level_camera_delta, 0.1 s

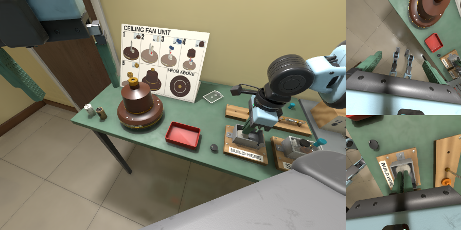R 253 365 255, -1 100 0, 32 0 95, 4. L -161 130 181, 0 100 0, 95 0 30, 110. Base. Camera 440, 0 75 66, 100 0 0

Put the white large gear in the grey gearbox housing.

R500505500500500500496 L500500500 B500500500
